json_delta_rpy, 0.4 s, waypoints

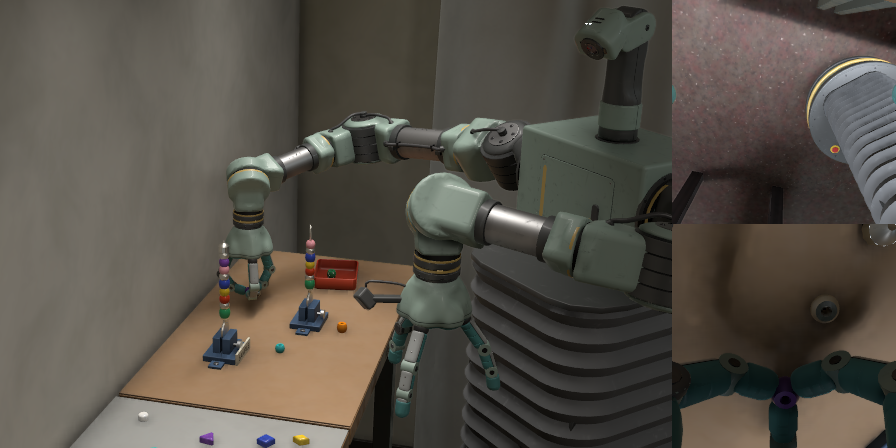R 404 -559 20, 0 0 -100, -71 70 0, 11, tips 0 -13 130, 12 6 131, -12 6 131. L 495 170 202, 0 0 -100, 0 -100 0, 142, tips 0 82 147, 71 -41 147, -71 -41 147. Base. Camera 1225 1135 844, -49 -81 -34, -86 51 2

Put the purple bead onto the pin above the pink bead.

{"right": {"position": {"x": -16.9, "y": 32.9, "z": 154.1}, "grip": 0.00, "thumb": {"thumb_x": 0.0, "thumb_y": 9.1, "thumb_z": -6.8}, "index": {"index_x": -15.5, "index_y": -8.1, "index_z": -11.8}, "middle": {"middle_x": 15.1, "middle_y": -7.8, "middle_z": -11.9}}, "left": {"position": {"x": -0.2, "y": 0.2, "z": 0.1}, "rotation": {"roll": -0.1, "pitch": -0.1, "yaw": 0.0}}, "base": {"forward": 0.1, "left": 0.2, "turn_left": 0.0}}
